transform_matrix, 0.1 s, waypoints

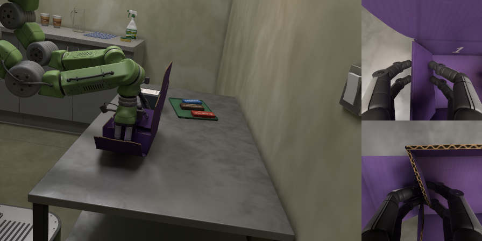R 524 -95 19, 3 1 -100, 3 100 1, 0, tips 18 1 141, 18 15 144, -18 7 142, -18 -7 142. L 551 118 59, 55 -9 -83, -7 -100 6, 33, tips 18 22 145, 18 -28 146, -18 -28 146, -18 26 146. Base. Camera 692 -1095 496, 1 94 -34, 99 4 15
right matrix: -0.999 0.026 0.027 0.524 0.026 1.000 0.010 -0.095 -0.026 0.011 -1.000 0.019; gripper: 0.000; thumb: 0.018 0.001 0.141; index: 0.018 0.015 0.144; middle: -0.018 0.007 0.142; ring: -0.018 -0.007 0.142
left matrix: 0.830 -0.067 0.553 0.551 -0.022 -0.996 -0.086 0.118 0.557 0.059 -0.829 0.059; gripper: 0.033; thumb: 0.018 0.022 0.145; index: 0.018 -0.028 0.146; middle: -0.018 -0.028 0.146; ring: -0.018 0.026 0.146
base: 0.000 0.000 0.000

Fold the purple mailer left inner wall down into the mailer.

right matrix: -0.999 0.027 0.025 0.523 0.027 1.000 0.008 -0.095 -0.025 0.009 -1.000 0.015; thumb: 0.018 0.020 0.128; index: 0.018 -0.007 0.135; middle: -0.018 -0.007 0.135; ring: -0.018 0.007 0.135
left matrix: 0.786 -0.043 0.616 0.557 -0.024 -0.999 -0.039 0.117 0.617 0.016 -0.787 0.056; gripper: 0.040; thumb: 0.018 0.028 0.147; index: 0.018 -0.028 0.147; middle: -0.018 -0.028 0.147; ring: -0.018 0.028 0.147
